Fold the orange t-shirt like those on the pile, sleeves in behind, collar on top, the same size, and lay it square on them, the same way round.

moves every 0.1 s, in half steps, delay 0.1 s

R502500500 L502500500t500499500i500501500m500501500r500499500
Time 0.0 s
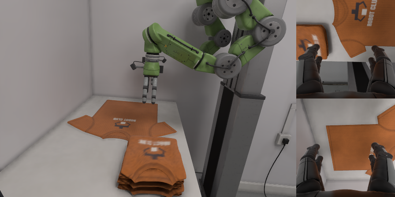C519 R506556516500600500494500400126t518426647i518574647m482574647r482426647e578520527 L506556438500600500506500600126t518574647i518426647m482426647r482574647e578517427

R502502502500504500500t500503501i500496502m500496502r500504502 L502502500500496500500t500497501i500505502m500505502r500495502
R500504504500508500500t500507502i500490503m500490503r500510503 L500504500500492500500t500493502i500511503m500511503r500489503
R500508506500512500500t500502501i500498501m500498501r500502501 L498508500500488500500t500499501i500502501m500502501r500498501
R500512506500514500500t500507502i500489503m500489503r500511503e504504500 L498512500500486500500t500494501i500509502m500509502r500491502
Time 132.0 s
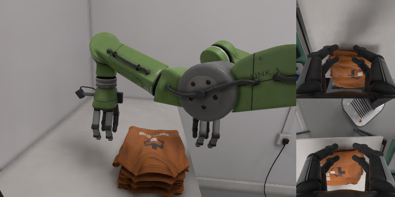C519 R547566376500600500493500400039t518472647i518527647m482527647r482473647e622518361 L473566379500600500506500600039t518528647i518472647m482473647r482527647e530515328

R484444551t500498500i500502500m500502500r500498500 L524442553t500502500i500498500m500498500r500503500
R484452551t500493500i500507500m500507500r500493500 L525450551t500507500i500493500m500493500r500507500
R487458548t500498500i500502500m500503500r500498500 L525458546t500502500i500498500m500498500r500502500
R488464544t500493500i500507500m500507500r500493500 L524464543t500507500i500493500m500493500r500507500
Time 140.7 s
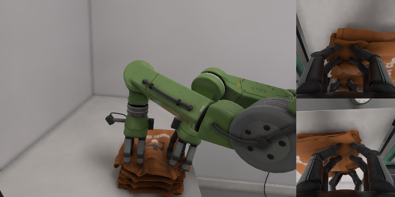C519 R526584364475597502493500400020t519482647i518518647m482518647r482482647e619528358 L496585367500600500506500600021t519518646i518481647m482483647r482518646e550528312

Lt500501500i500499500m500501500
Lt500497499i500506498m500506498r500495498
Rt500502499 L504500498t500494498i500511496m500511496r500490496
L504494498t500491497i500514495m500513495r500487495
L503488500t500494498i500510497m500509497r500491497
L500484500t500498500i500503500m500502500r500497500
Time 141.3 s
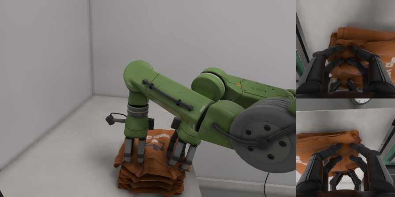C519 R526584364475597502493500400019t519483647i518518647m482518647r482482647e619528358 L496585367500600500506500600003t519512644i518492643m482493643r482508642e550528312

L500480500t500501501i500498502m500499501r500501502
L500480500i500496502m500498501r500502502
L500480500t500501502i500496502m500497502r500503502
L497480500t500505502i500491503m500490503r500508503
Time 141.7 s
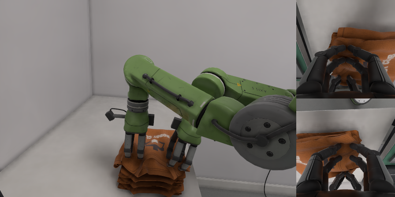C519 R526584364475597502493500400019t519483646i518518647m482518647r482482647e619528358 L496581367500600500506500600005t519512644i518491644m482492644r482509644e550527313

L489482501t500506502i500491502r500509502
L479482504
L468484505
L458488507m500498500
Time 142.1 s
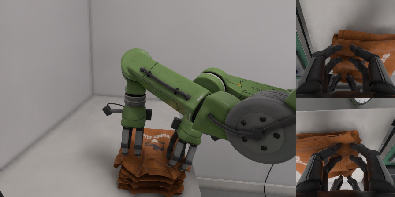C519 R526584364475597502493500400019t519483646i518518647m482518647r482482647e619528358 L492577367500600500506500600019t519518647i518483646m482484646r482517646e546525315

Rt499501500 L457494506
L457498506
L458504504
L463510504
